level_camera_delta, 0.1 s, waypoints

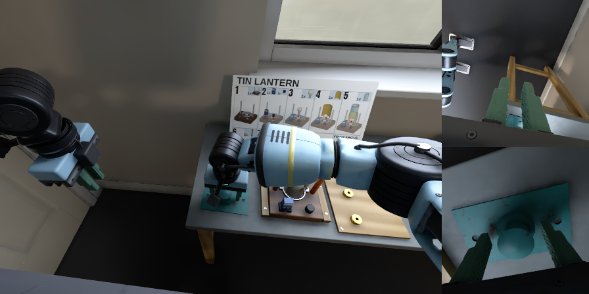R 14 555 279, 0 100 1, -99 0 15, 64. L -273 376 222, -1 100 0, 3 0 100, 17. Base. Head 6 50. Camera 582, 0 77 64, 100 0 0

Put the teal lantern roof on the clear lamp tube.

R500499500500499500453 L500500500500500500500 B500500500 E498501
